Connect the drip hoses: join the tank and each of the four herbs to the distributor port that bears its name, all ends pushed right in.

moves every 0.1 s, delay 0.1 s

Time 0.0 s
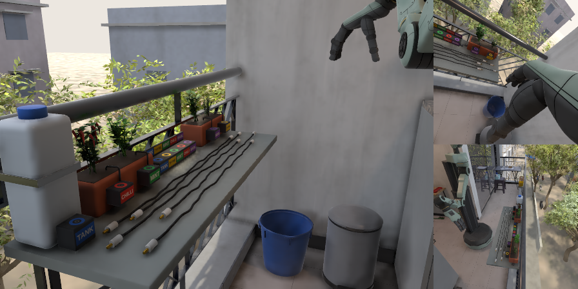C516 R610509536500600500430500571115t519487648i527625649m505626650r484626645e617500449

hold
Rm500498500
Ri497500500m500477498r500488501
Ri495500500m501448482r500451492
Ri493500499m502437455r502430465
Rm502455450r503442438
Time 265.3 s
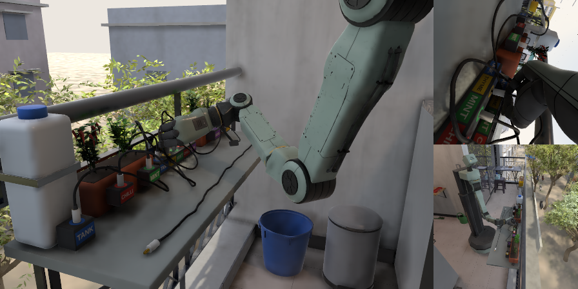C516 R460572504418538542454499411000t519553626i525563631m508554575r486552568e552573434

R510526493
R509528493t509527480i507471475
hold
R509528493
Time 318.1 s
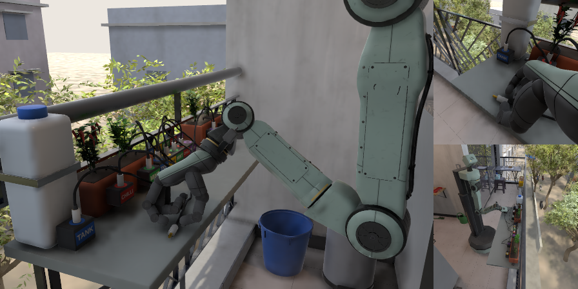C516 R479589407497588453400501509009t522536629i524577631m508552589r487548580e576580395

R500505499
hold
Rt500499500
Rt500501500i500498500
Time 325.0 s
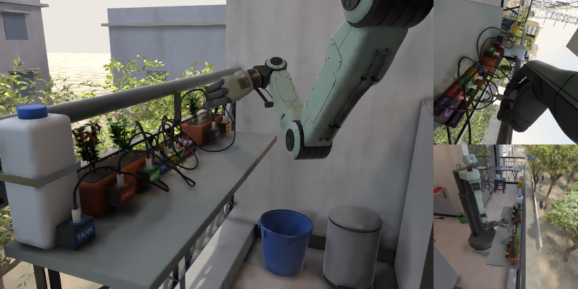C516 R491547523412541523471493404000t523542629i525568631m508554576r487552567e559558463

hold
hold
hold
R500510505501500501500
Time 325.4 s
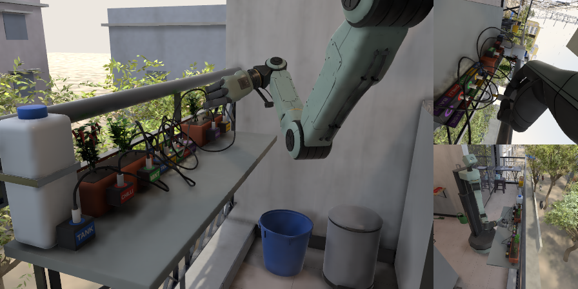C516 R491547523412541523471493404000t523542629i525568631m508554576r487552567e559558463

R499521511
R498532517501500501500
R496537520t501509496i501491495
R492536520502500500500t502510496
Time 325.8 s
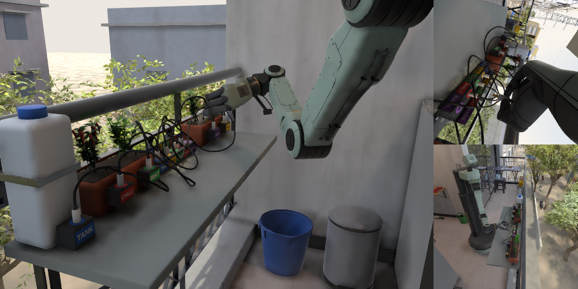C516 R490555527411540524472494404000t523542629i525568631m508554576r487552567e559557464

R488529518503501500500t502512495i502489494
R484520514502501500500t503514494i503487493
R480513511t503515492i503486491
R480507509t503517491i503484490
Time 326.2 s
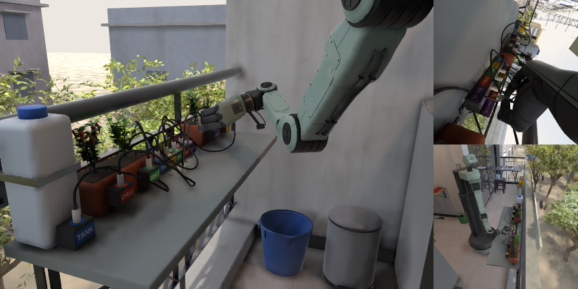C516 R485568535411538525472496404000t523542629i525568631m508554576r487552567e557554468

R482503506t503518490i501483489
R485501503
R488500500t502514493i503487492r500500499
R490500497t500510495i502490495m500500499
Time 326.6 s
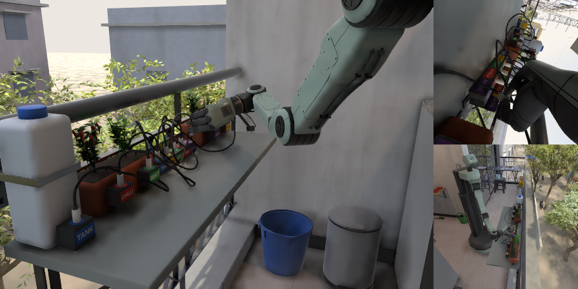C516 R477570538411538525472496404000t523542629i524568631m508554576r487552567e553550471

R493500496t500509496i501491496
R496500497
R499500499
hold
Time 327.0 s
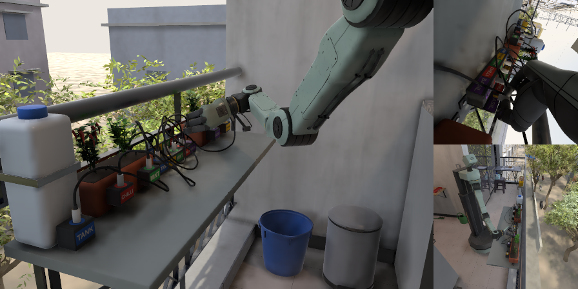C516 R474570537411538525471496404000t522542629i524568631m508554575r487552567e552551470

hold
R500502500497500500500
R500504500495500500500
R500505501496500500500
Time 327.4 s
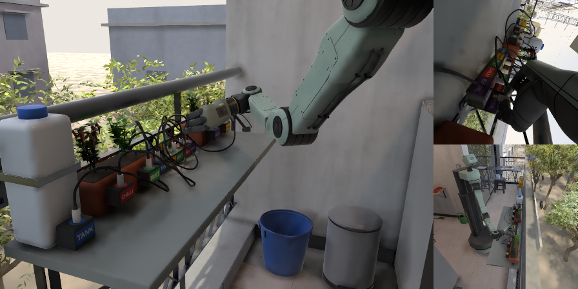C516 R474571537411539523471493404000t522542629i524568631m508554575r487552567e552550470

R500505500
R500504500
R500504500
R500504500
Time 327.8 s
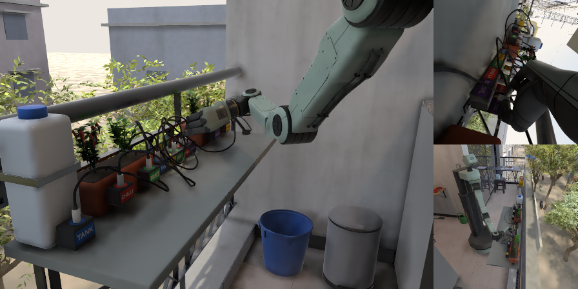C516 R474573537411540523472491405000t522542629i524568631m508554575r487552567e551550471

R500504500
hold
Rt502510495i502490494m500500501r500499501
Rt502512494i502488493
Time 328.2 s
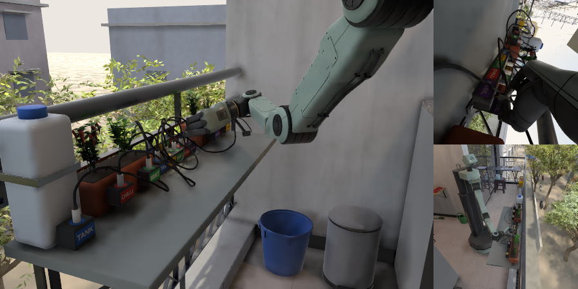C516 R474574537411540523471491405000t522542629i524568631m508554575r487552567e552550471

Rt503514493i503486492
Rt503516492i504484491
R500503500501500500500t503518490i504483489
R500505500502499500500t503517491i504483490
R500505500501497500500t503518490
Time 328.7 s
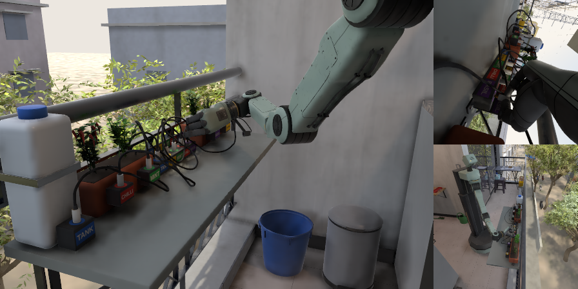C516 R474574537411539523472492404000t522542629i524568631m508554576r487551567e552550471

R500505500500496500500t503519490i504482489
R500504501500495500500
R500503500500495500500
R500503500500496499500
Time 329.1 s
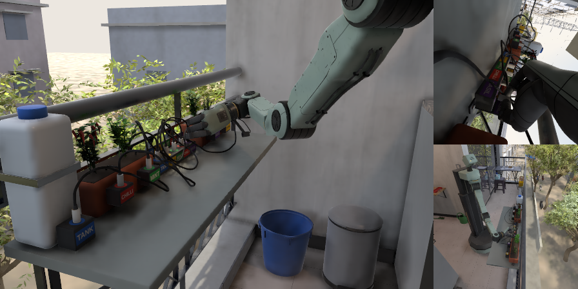C516 R475575537409539518478493403000t521543629i524568631m508554576r487551567e550545475

hold
hold
hold
hold
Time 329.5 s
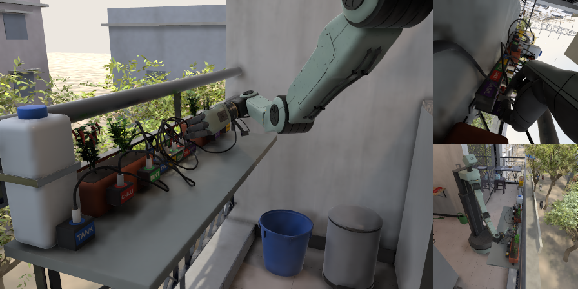C516 R475576537409539515480493402000t521543629i524568631m508554576r487551567e550544476

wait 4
R499502500
R499500500t503514493i503487492m500499503r500499503
R499498500t502504497i501497496m500498509r500497507
R499494500t501498500i499504499m500499508r500497509
R498491501t500497500i499505500m500499509r500498508
R497488501t500497500i499505500m500500507r500500506
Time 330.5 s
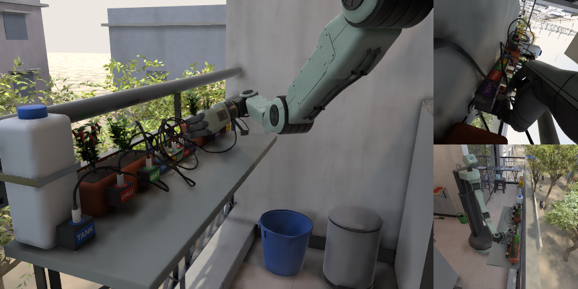C516 R474575537410540515480493402000t523542629i525569630m508552583r487548574e550544476

R497491501t500498500i499504500m500500504
R498496501m500501502
R499499501
hold
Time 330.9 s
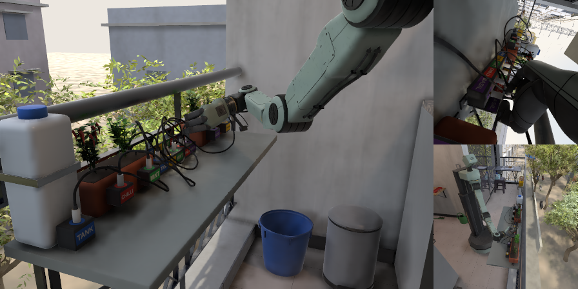C516 R473571537409540515480493402005t522539629i524575630m508552589r487548580e549544476

Ri500499501
hold
Rt500502500i500499500
Rt500504500i501496500
R499501499t500504500i501495500
Rt500503500i501495500
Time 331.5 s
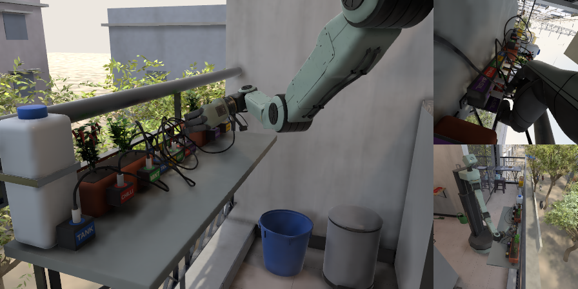C516 R473571538409539515480493402003t522541629i524573631m508553590r487548580e549543476

Rt500503500i500495500
Rt500503500i500495500
Rt500503500i499500500
Rt501506497i502493496m500500499r500500499
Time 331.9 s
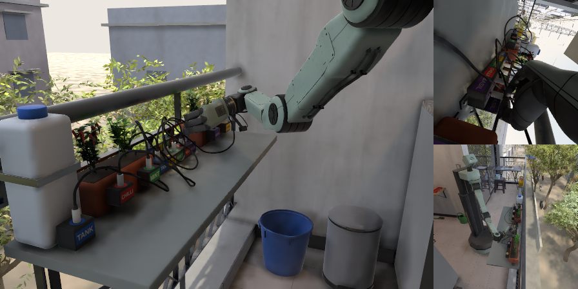C516 R473571537409539515480493402000t522544629i524567631m508553590r487548580e549544476

Rt502518489i504481488m500500496r500500497
R500501500t504528481i506472480r500500496
R500503500t505529479i506472478m500500496r500500496
R500506500m500500496r500500496
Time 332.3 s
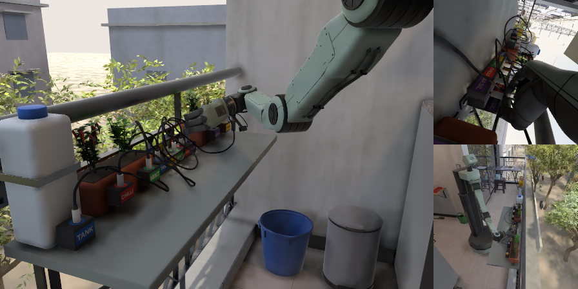C516 R473571537409539515480493402000t522547628i525565630m508553587r487548577e549544476

R500509500m500500496r500500497
R500512500t505528481m500500496r500500497
R500516500499501500500m500500496r500501497
R500519500499504500500
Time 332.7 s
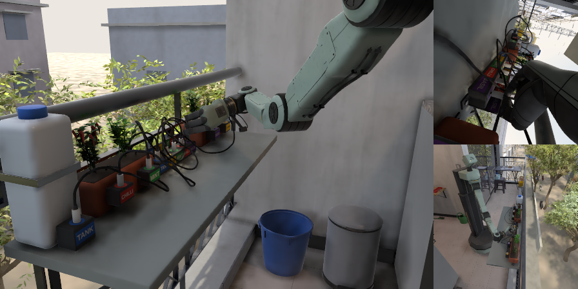C516 R473572537409539515481493402000t521548627i525565630m508553582r487548573e549543477

R501521500499507499500i506473481m500500497r500501497
R501524501499508499500
R501527501499508500500t510524483m500501497r500501498
hold
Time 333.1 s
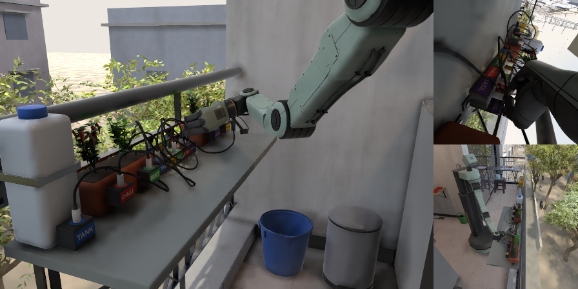C516 R472573537411538523473494404000t517553625i525563629m508553578r487550569e550548472

R502526502498502499500t511524483i506472480r500502499
hold
hold
R501513501t513522485i507473480r500500499
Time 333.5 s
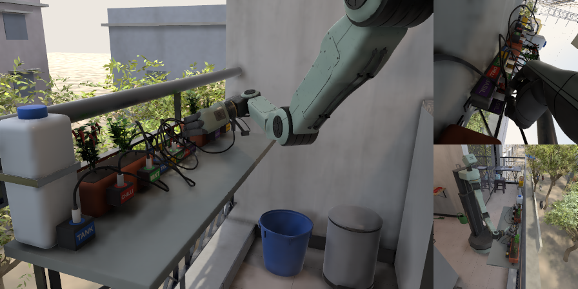C516 R473574537412539527468494405000t514554625i525563629m508554576r487552568e551551470

R500503500t512519487i506475483
R500497501t511518489i505478485
R501492502t511517490i505479486
R501492502t510517490i504480487
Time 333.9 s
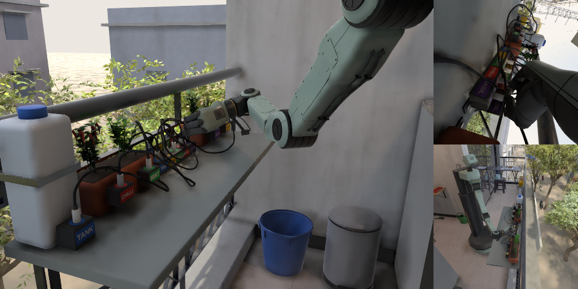C516 R473573537412541526468492406000t515553626i525561630m508554576r487552567e551552469

Rt510517490i504482487
R501494502t508510493i503489491m500500502r500499503
Rt506496499i500504498m500499507r500498506
Rt504486502i498514501m500499512r500497511
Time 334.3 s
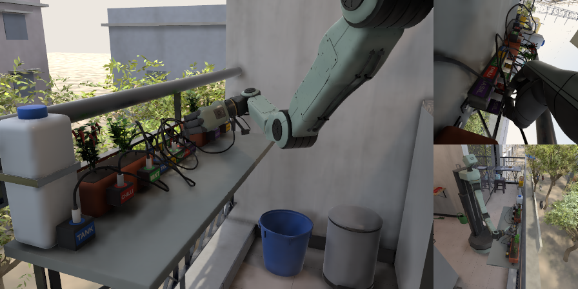C516 R473572537412540526468492406000t517552628i526560630m508554576r487551568e551552469

R500496501t504486502i498515501m500499506r500498510
Rt503488501i498513501m500500503
Rt501495500i499509501m500500503
Rt500500499i499506501m500500504
